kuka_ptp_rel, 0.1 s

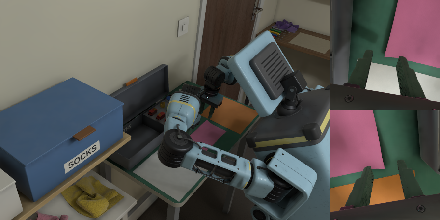R joints 139 28 -90 103 98 -92 -13, 513 -92 58, 6 0 -100, 100 -3 6, 37. L joints 141 28 -93 102 99 -90 -20, 520 98 58, 6 0 -100, -100 5 -6, 37. Torso joints 244. Base. Camera 3 1065 966, 44 -68 -59, -82 -57 6

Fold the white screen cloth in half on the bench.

L: PTP_REL {A1 0.05, A2 0.11, A3 0.07, A4 0.11, A5 0.05, A6 -0.08, A7 0.02}
